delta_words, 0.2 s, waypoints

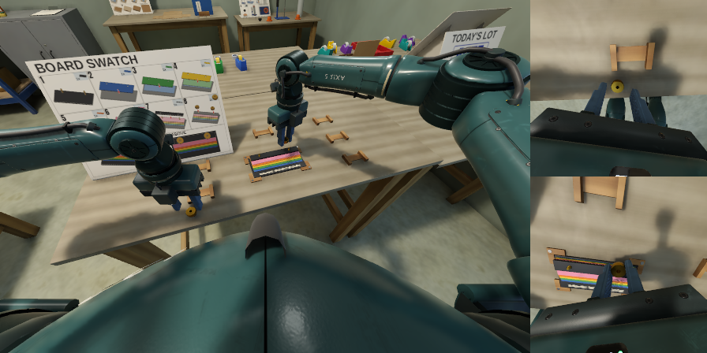R 64 372 447, 0 100 0, 79 0 61, 24. L -187 376 212, 0 100 -1, 100 0 1, 42. Base. Head 0 52. Camera 418, 0 78 62, 100 0 0

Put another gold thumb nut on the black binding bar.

R right 0 close 9 L down 22 near 3 tipaway 0 B500500500
